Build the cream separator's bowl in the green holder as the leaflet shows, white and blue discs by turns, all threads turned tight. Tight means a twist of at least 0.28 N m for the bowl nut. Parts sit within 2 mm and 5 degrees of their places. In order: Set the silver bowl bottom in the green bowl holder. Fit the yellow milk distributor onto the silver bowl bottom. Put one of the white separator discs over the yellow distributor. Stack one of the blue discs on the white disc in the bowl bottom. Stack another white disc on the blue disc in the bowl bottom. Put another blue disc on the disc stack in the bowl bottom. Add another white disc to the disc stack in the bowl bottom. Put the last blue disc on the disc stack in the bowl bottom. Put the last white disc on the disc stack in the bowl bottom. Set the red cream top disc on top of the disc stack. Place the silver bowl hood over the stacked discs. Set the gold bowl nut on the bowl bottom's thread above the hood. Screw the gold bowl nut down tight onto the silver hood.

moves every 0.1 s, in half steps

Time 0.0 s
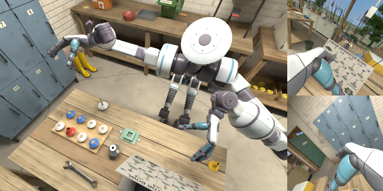C552 R399607395447538424419502558119t521486652i530630654m506630655e431656507 L552654307419558487475486596119t521513652i530370654m506370654e684673308

hold
R500496500 L500496500e494506499
R501486502e498494494 L500486500e482516499
R502474503e497486492 L501474502e473520501
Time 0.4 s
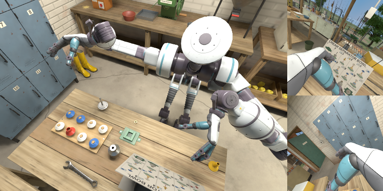C552 R399605396447538424419502558119t521486652i530630654m506630655e431655506 L552652307419558487475486596119t521513652i530370654m506370654e682675307

R502462503e497474492 L500464503e471512502
R501452502e497462492 L501454502e471500505
R501442502e497454492 L500446500e467492503
R500438503498500501500e495452491 L499440498e466486501
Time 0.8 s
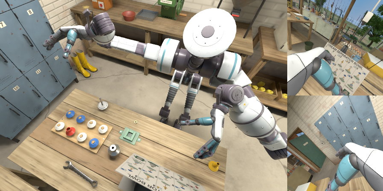C552 R400595396447538424419502558119t521486652i530630654m506630655e430648504 L552642307419558487475486596119t521513652i530370654m506370654e676675308

R498446501e498454494 L498446501e472482504
R498448501e499452496 L498448501498500501500e478478504
R500456500e499454498 L500458500e485478507
R503460500e500458500 L500460500e486478505
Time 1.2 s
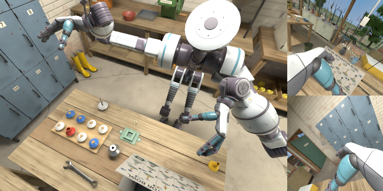C552 R399585396447537424419503558119t521486652i530630654m506630655e429639504 L552632308419557487475487596119t521513652i530370654m506370654e671671309

R501460502e500460500 L500462500e486478505
R500460500e500460500 L500460500e486476505
R498460501e500460500 L500460500e488476507
R501458502e501456502 L500458500e485474507
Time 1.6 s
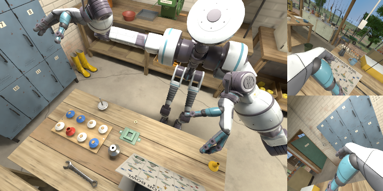C552 R400577396447537424419503558119t521486652i530630654m506630655e430631504 L552624308419557487475487596119t521513652i530370654m506370654e669666310

R500458503e501458502 L500458500e486476508
R500458500e501454502 L500456500e483474508
R498456501500502500500e501454502 L500456500e485474509
R500460500e502452503 L500458500e485474509
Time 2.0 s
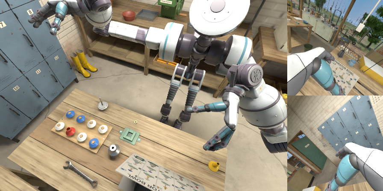C552 R399568396447537424419503559119t521486652i530630654m506630655e430622504 L552615308419557487475487596119t521513652i530370654m506370654e666661311

R501458502e501454504 L500460500e486476511
R500460500e502456506 L500460500e484478512
R500460500e502456506 L500464500e481484515
R499468498501500502500e503458508 L499472498e482492519
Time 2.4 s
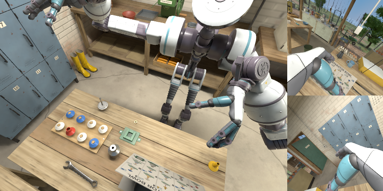C552 R400560396447537424419503559119t521486652i530630654m506630655e430613505 L552607308419557487475487596119t521513652i530370654m506370654e663657314

R498482497e505466509 L499482498e486500524
R498494497502500499500 L498496497502500499500e480512520
R498502497502500499500 L499504498e483516511
hold
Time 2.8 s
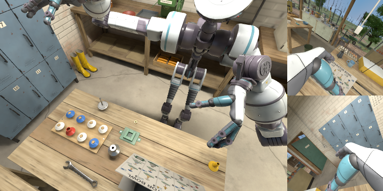C552 R399559395446538425419502559119t521486652i530630654m506630655e431608507 L552607307419558487475486596119t521513652i530370654m506370654e659659318

hold
hold
hold
B499499499
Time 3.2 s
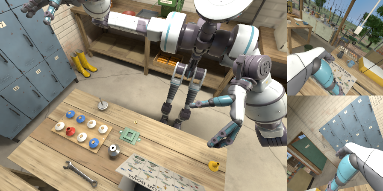C552 R399559396446538425419502559119t521486652i530630654m506630655e431608506 L552606307419558487475486596119t521513652i530370654m506370654e659659317

B496495494
B492487486
B487479477
B482473470
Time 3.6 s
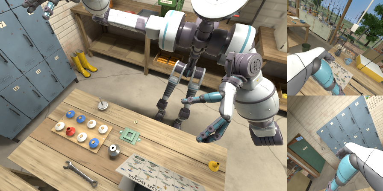C552 R393558409443538427422501562119t521486652i530630654m506630655e429608516 L542607314419558491479486597119t521513652i530370654m506370654e651659320

B478469465
B476466462
B476465461
B477466462
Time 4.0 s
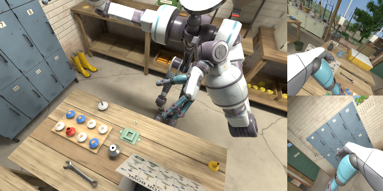C552 R379559447436538434429502570119t521486652i530630654m506630655e428608547 L517606336418558499490486599119t521513652i530370654m506370654e628659329

B479470465
B483474470
B487480477
B492487485
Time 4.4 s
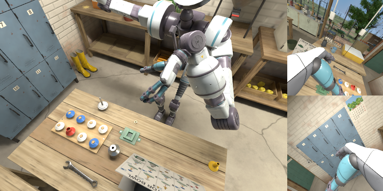C552 R372559475431538439434502575119t521486652i530630654m506630655e428608573 L500606354419558506497487599119t521514652i530370654m506370654e609659338

R505498491
hold
hold
hold
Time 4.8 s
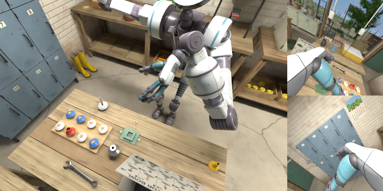C552 R373558475430538439435502576119t521486652i530630654m506630655e429608576 L500606353419558506498486599119t521513652i530370654m506370654e607659339

hold
hold
hold
hold
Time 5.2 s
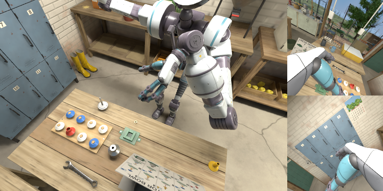C552 R372559476430538439435502576119t521486652i530630654m506630655e429608576 L500606354419558506498486599119t521514652i530370654m506370654e607659339

hold
hold
Ri498500500m500490500
Ri496500500m500463493
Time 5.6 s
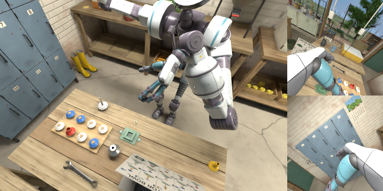C552 R372558475430538439435502576119t521486652i529630654m506623654e429608576 L500606354419558506498486599119t521514652i530370654m506370654e607659339

Ri493500499m501436468
Ri494500499m502440450
Rm503465449
hold
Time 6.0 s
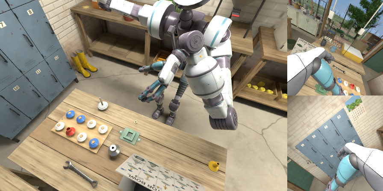C552 R372558475430538439435502576086t521486652i522629653m508555600e429608576 L500606354419558506498486599119t521514652i530370654m506370654e607659339

hold
Rm500500497
Rm500500499
hold
Li499500500m500508500
Li496500500m500532494
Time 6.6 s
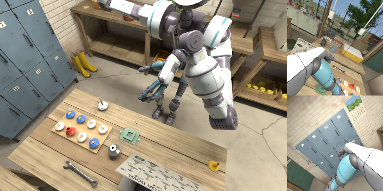C552 R372558475430538439435502576085t521486652i522629653m508554593e429608576 L500606354419558506498486599119t521514652i530370654m506372654e607659339

Li493500499m501561471
Li493500499m502563446
Lm502538453
hold
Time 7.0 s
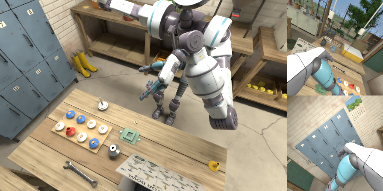C552 R372558476430538439435502576085t521486652i522629653m508554593e429608576 L500606354419558506498486599087t521514652i522371653m508443605e607659339

Lm501503491
Lm501501493
hold
Ri499498501 Li500502501
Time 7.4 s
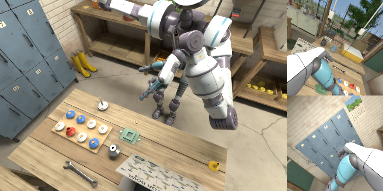C552 R372558476430538439435502576085t521486652i522629653m508554593e429608576 L500606354419558506498486599086t521514652i522371653m509445594e607659339

R500508500501500498500t500504501i499489502 L500506500t500496501i500511502e511500499
R501520498504498498500t500507502 L501518498498502499500t500493502i500514502e528498497
R503544493509496495500t500508501 L507540495500506497500t500491501i500514501e561500498
R508570486513496490500t500506500 L512564489499510494500t500490501i500511500e582518507
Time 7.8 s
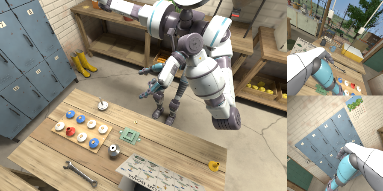C552 R372563475432541440434501575074t522492654i521618655m508554593e429610576 L500610354419559507500487599072t522507654i522385655m509445593e612659338

R513592480518494487500 L517588483499514494500t500489500i500510500e595540520
R517610473521490484500i500498500 L521608481498514493500t500490500i500510500e602556533
R519618469522486482500t500506501i501493501m500500498 L523618480496514492500t500491500i500510500e608558541
R521618468522484482500t499502500i500501500m500500499 L525614482495514493500t500491500i500511500e607546545
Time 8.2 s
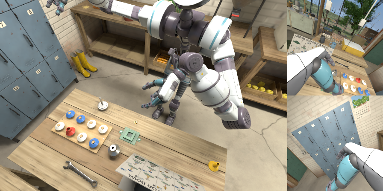C552 R376584470440556442429498571068t522497653i521616655m508554593e430615578 L504630350423563514508488599052t522494654i522398655m509445593e632668344

R524620468522484482500t500501500 L527618483495512493500t499491500i500511500e604540546
R526618464521482484500m500500501 L529618483493510492500t500491500i501510500e600530545
R529614461518478484500i500501500 L529618483493510489500t500491500i500505500e593522544
R530614460517476485500 L529616483493510489500t500491500i500503500e586514543
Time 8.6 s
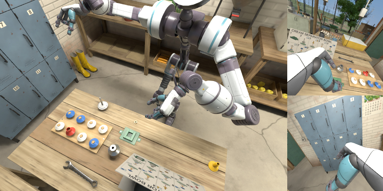C552 R382609463455570444420496560068t521498653i521619655m508554593e431620579 L510654347429568517516492598035t521483654i522410655m509445593e652674353

R532614457515476484500 L531616487493508489500t500490500e574524549
R534614455514474486500 L533616488492506488500t500497499i501506499m500500499e565524550
R536610452513472487500 L534616489490506487500t501486497i502517496m500500497e560514543
R537610450512472489500 L536614488490506487500t500498500i500499500m499500500e559502535
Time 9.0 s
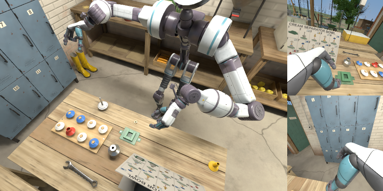C552 R390632454471579446411499545068t521498653i521618655m508554593e432622580 L516678344435574517520496598022t522474653i523418654m509445592e666678362

R540608447510470490500 L536606490490506487500t500496500i500499500m500500501e550498530
R541606446509468492500 L532592492493506487500t499503501i498491502e540498524
R544602443506466492500 L524568496493504489500i499496501e526498516
R546604442506466492500 L515548497496502492500e515500510
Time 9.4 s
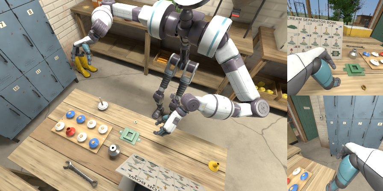C552 R399654443488584447403502525068t521498653i521618655m508554593e431620579 L523697343443581515524499597022t521472653i522413655m509445593e674678368

R549600439504464495500 L508526499
R549598436503462497500 L503508497498500499500
R553596435501462498500
R554592433499462502500
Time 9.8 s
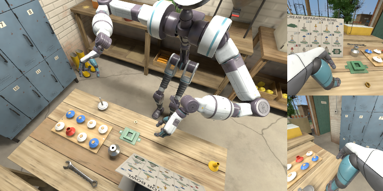C552 R410674430503586448400504500068t522498653i521618655m508554593e426612572 L524700343444582514524500597023t521472653i522412655m509445593e675678368

R554586433497462503500 L500500500
R550576438497464503500
R540556453496472502500
R528536469496482502500
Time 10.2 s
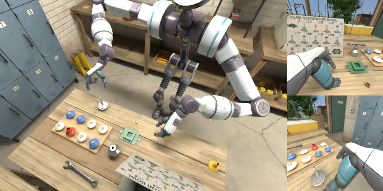C552 R421690419514585450403501476068t522498653i521618655m508554593e419601557 L524701342444582514524500597023t521472653i522412655m509445593e675678368

R514518483496490502500
hold
hold
hold
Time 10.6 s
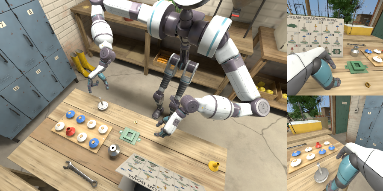C552 R423692417515585449404500472068t522498653i521618655m508554593e418600554 L524700343444582514524500597023t521472653i522412655m509445593e675678368

hold
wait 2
R501506496
R504512488
R506524477
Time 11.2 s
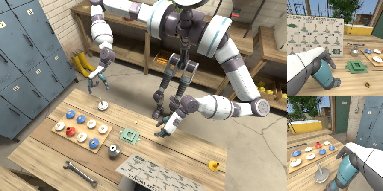C552 R424693416515584449404500472068t522498653i521618655m508554593e417600552 L524700343444582514524500597023t521472653i522412655m509445593e675678368

R509534466
R512548456
R516556449
R517558447 L500500500
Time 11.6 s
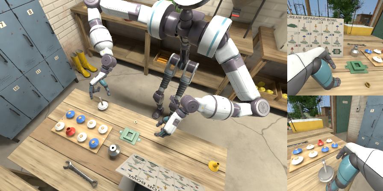C552 R426702408515585449404500472068t522498653i521618655m508554593e413597535 L524700343444582514524500597023t521472653i522412655m509445593e675678368

R515556453
R512548463
R509540473
R507528482
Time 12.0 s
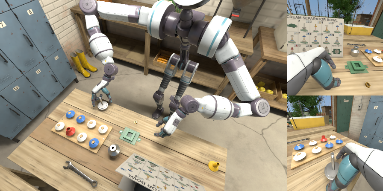C552 R428712400515585449404500472068t522498653i521618655m508554593e410600520 L524700343444582514524500597023t521472653i522412655m509445593e675678368

R504520488
hold
hold
R500500500
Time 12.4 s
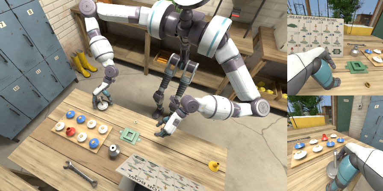C552 R429715398515585449404500472068t522498653i521618655m508554593e410602516 L524700343444582514524500597023t521472653i522412655m509445593e675678368

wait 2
Rt500504500i500498500
Rt500507500i500494500
Rt500510500i500491500
Rt500511500i500490500
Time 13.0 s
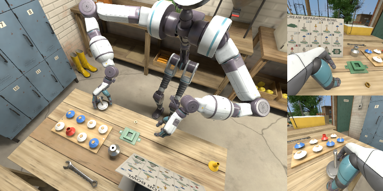C552 R429715398515585449404500472058t522505653i521612655m508554593e410602516 L524700343444582514524500597023t521472653i522412655m509445593e675678368

R499500502t500511500i500490500
Rt500511500i500490500
Rt500503500i500501500
Rt500504500i501495500m500500499
Rt500511500i501488500m500499496
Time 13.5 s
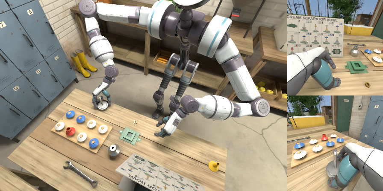C552 R429715398515585449404500472047t522513653i521606655m508554593e410602517 L524700343444582514524500597023t521472653i522412655m509445593e675678368

Rt501516499i502482499
Rm500500496
Rt501518498i502481498m501500496
Rt500518498m501500496
